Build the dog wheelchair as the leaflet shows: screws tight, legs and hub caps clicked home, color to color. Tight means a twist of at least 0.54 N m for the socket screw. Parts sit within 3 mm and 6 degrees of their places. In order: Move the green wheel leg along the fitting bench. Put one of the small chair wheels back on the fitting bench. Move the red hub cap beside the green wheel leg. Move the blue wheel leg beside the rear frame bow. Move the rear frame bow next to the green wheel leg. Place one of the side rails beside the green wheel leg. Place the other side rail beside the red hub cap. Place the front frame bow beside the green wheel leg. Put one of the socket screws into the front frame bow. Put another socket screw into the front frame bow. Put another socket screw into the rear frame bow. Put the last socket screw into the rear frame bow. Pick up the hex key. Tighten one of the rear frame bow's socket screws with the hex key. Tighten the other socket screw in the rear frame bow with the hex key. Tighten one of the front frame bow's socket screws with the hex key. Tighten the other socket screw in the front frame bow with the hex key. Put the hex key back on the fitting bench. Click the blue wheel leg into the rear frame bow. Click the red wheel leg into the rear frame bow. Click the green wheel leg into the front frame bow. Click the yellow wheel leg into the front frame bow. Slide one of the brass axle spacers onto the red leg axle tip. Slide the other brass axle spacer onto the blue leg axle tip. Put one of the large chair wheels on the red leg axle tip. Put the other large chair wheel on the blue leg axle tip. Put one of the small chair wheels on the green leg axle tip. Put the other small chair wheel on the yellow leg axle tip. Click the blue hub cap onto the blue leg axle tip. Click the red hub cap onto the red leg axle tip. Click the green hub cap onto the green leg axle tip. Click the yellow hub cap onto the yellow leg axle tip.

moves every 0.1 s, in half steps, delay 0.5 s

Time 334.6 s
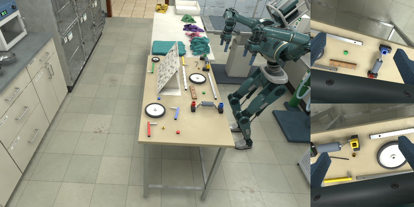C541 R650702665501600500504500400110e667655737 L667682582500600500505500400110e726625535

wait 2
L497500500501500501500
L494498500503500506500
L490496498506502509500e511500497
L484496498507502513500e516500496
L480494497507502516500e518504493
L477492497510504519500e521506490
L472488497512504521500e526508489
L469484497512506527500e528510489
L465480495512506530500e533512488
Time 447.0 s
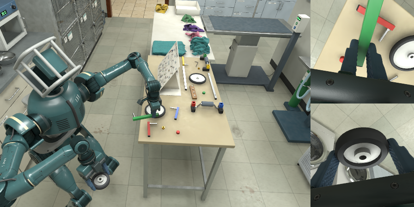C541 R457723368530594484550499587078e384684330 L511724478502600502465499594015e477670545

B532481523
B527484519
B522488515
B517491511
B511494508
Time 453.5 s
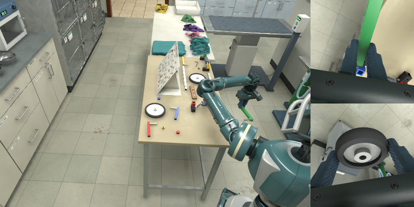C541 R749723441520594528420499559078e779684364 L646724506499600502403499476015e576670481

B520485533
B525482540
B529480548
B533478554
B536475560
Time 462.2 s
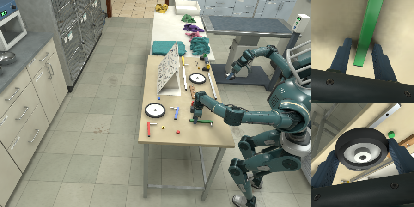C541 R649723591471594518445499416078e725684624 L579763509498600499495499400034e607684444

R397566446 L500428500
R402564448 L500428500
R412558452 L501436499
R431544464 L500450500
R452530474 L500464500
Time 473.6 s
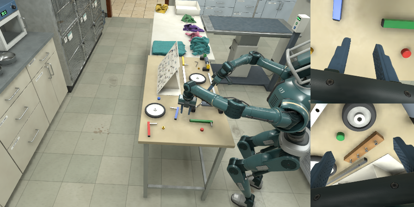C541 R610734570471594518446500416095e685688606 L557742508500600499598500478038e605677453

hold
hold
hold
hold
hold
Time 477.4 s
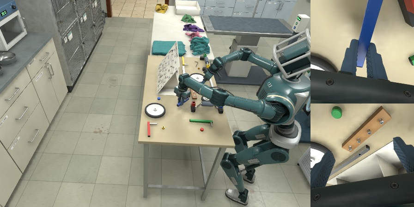C541 R600734582471594518446500416095e675688617 L557750543500600498560499420015e596682481

hold
L500520500
L500538500501500499500
L500548500500500497500
L500544500
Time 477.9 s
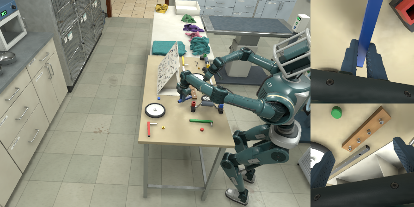C541 R600734582471594518446500416095e675688617 L558750546500600499554500416015e597682483

L500534500
L499524499
L500518500
L500516500500500500519
L500510500
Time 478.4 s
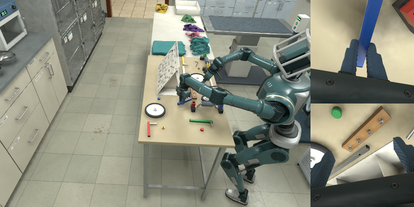C541 R600734582471594518446500416095e675688617 L558758546501600499554499416015e596687484

hold
hold
hold
hold
R522498512497500497500 L500478500
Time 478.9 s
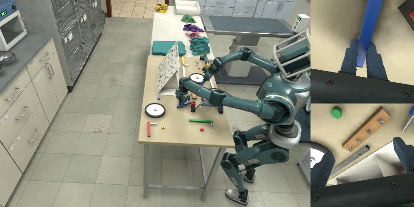C541 R600734582471594518446500416095e675688617 L558764546501600499554499416025e596690485

R551494526497500494500 L500456500
R581488541494500491500 L504436501500500500503
R603484551492500489500 L510426499500502500510
R617484560492500486500 L524416496500508500500
R622484562490500484500 L544418496500516500510
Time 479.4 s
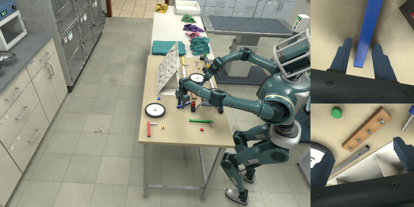C541 R603734583473595517446499416095e676688618 L558761546501600499554499416034e596689485

R625484563490500484500 L574442495500526500500e503452460
R626484564492500483500 L599472493500536500507e502464456
R625482563492500483500 L613492490500542500500e502474462
R624482564490500484500 L618500492500546500503
R618482561490500484500 L612502492499542499500
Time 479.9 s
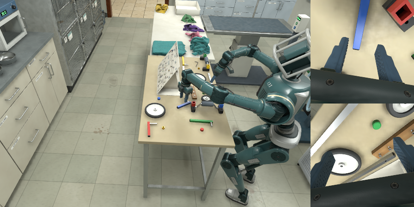C541 R632730598483598510446499416095e699687634 L565740546500600500546499411054e597678479

R607484555492500486500 L599502493499536499500
R583488542494500489500 L574502495500528500500
R558492528497500491500 L551500498500518500500
R531496515497500494500 L527500499500510497500
hold
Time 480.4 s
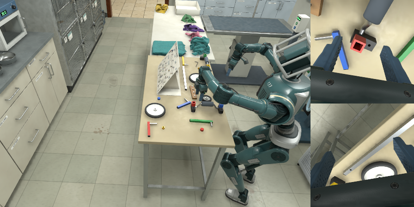C541 R662725613495600502446499416095e731688641 L592738544500600499513499401063e597671470

hold
hold
L500524500
L500546500
L500554500
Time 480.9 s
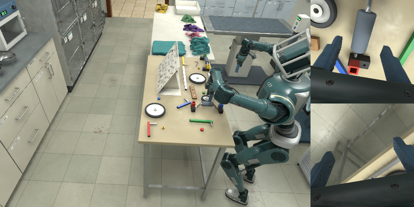C541 R675723619500600499446499416095e744689640 L604738543500600500498500400063e597670470

L499548501e497514508
L500542500e497514508
L500538500e497516508
L500536500
L500532500
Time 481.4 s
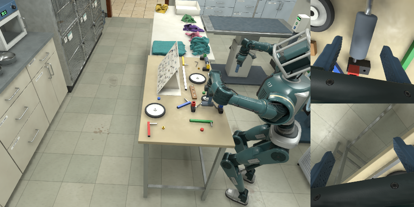C541 R675724619501600499446499416095e743689640 L604746543500600499498499400063e596674471

L500520500
hold
hold
L500500500499500501460
L500500500499500501460
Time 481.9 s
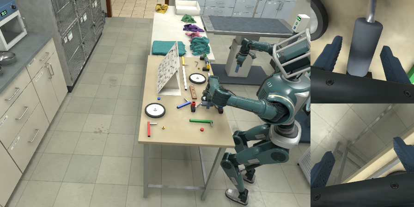C541 R675724619501600499446499416095e743689640 L604757543500600499498499400063e596678473

L500500500500500500460
L500500500500500500460
L500500500500500500460
L500500500500500500464
hold
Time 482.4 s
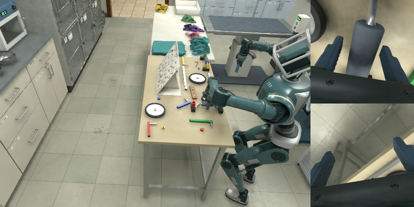C541 R675724619501600499446499416095e743689640 L604757543500600499498499400047e596678473

hold
L500478500
L499456499500498500500
L492444494501494501500
L480448486500484500500
L458466468500466500500
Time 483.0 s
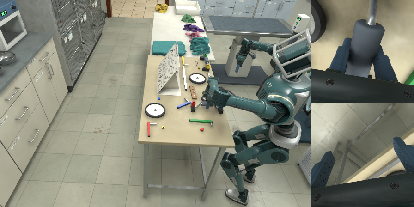C541 R675724619501600499446499416095e743689640 L604757543500600499498499400035e596679473

L436484451500448500500
L422492440500438500500e502500439
L415494435500436500500e505498442
L415494435500434500500e506500446
L416494437500434500500e506504455
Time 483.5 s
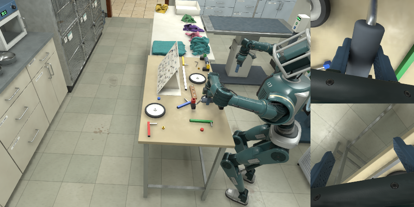C541 R675724620501600499446499416095e743689640 L597746538500600499516499401035e596674467

L416496437500436500500e506506460
L416496437500436500500e505508468
L416494437499434501500e505504476
L419496437499434501500e503504483
L424496442500440500500e503506486
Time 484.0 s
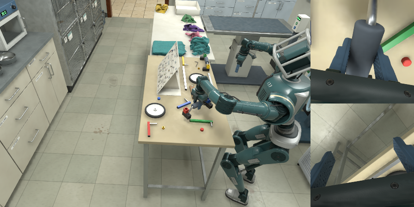C541 R675724619501600499446499416095e744689640 L577745522500600499566499425035e598674452

L433494448500448500500e500506494
L448496461499460501500e500504500
L465496475499472501500e499502504
L483496488500486500500
hold
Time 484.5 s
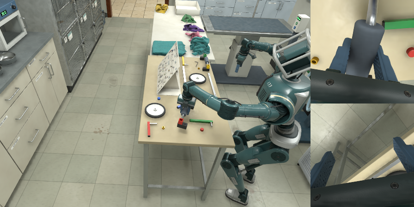C541 R675723619501600499446499416095e744689640 L555744505501600499597499476035e599676446

hold
hold
L500498500
L500502500
L500518500
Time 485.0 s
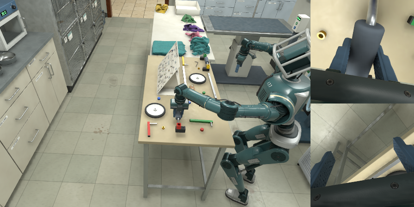C541 R675724619501600499446499416095e744689640 L547744499501600499600499499035e598677446

L500534500
L500544500
L501542501501500501500
L501534501
L500522500
L500516500
L500516500500500500525
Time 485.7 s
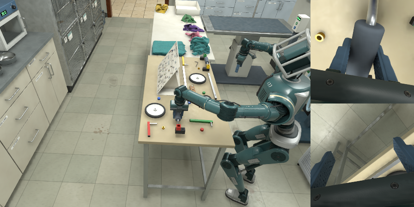C541 R675724619501600499446499416095e743689640 L547749499501600499600499498035e598680446

L500510500
hold
hold
hold
hold
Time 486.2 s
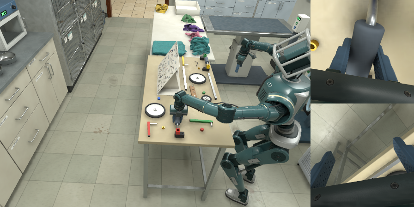C541 R675724619501600499446499416095e743689640 L547757499500600500600500498035e597683447

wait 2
L500476500
L501452501
L507438507
L515440519500500500497e506468503
L536450546
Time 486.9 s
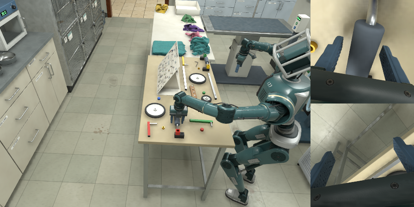C541 R675724619501600499446499416095e743689640 L547758499500600500600500498060e597683447

L560464573
L575480592
L579494599499500499495
L582500602e495482564
L582500602500500500500e498480569
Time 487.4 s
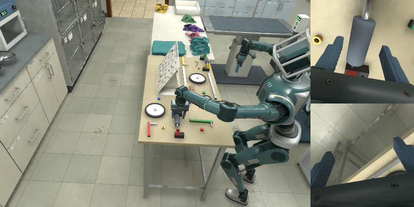C541 R675724619501600499446499416095e743689640 L551744504500600500600500498057e598676447

L583500600
L582500599500500500495
L582500602
L582500602501500499497
L582500599e521492591
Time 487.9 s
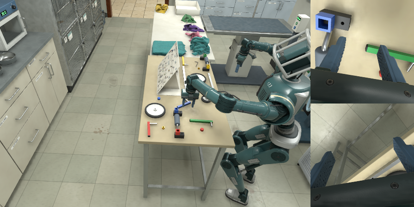C541 R675723619501600499446499416095e743689640 L569741527500600499600500498052e597671461

L582500599
L581500600
L581502600500500500495
L581500600
L582500599
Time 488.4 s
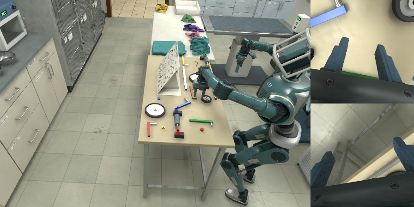C541 R675724619501600499446499416095e743689640 L592741555500600499600500499044e600669485

L575500592
L568500584
L551500564
L535500544
L517500520
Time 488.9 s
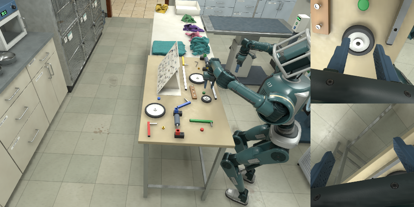C541 R675724619501600499446499416095e743689640 L614741582500600499600500499039e612672512

L506500506
hold
L499500501
hold
L500500500
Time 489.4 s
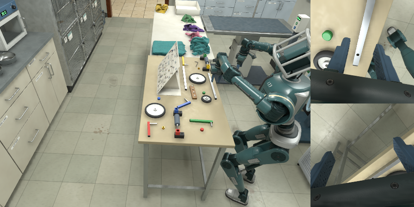C541 R675724619501600499446499416095e743689640 L628741600500600499600500499039e625676526

L499502499
L497518500
L499538501
L500552500
L500558500
L500552500
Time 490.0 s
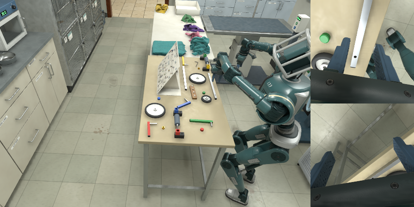C541 R675724619501600499446499416095e743689640 L628741600499600499600501498039e625676526

L500542500
L500534500
L499532501
L500532500
L500528500
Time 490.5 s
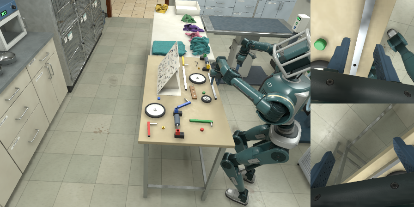C541 R675724619501600499446499416095e743689640 L628753600499600499600501498039e625683527

L500516500
hold
L500500500
L500500500500498500461
hold
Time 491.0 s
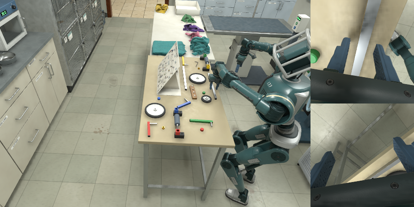C541 R675724619501600499446499416095e743689640 L628762600499600499600501498039e625688528

hold
hold
hold
hold
hold
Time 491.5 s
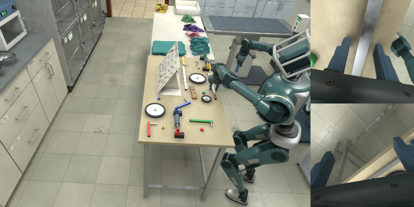C541 R675724619501600499446499416095e743689640 L628763600499600499600501499029e625689528

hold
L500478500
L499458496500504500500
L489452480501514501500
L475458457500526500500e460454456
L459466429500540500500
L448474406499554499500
